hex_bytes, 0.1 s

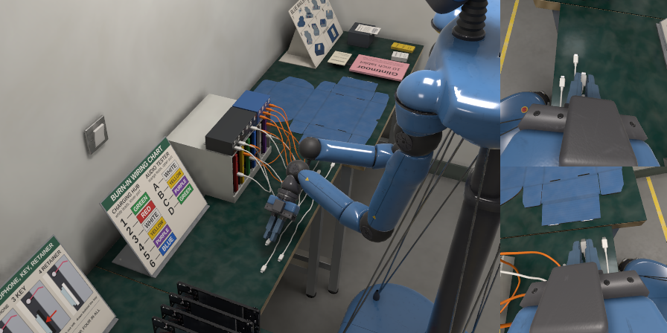R 251 1337 1774, 27 65 71, 94 0 -35, 11. L 54 1330 1338, -40 65 -65, -85 0 52, 11. Base. Camera 1395, 0 62 79, 100 1 0

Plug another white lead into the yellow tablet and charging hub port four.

8598097788997F8782FFC82F81875975480489AFFF800800800
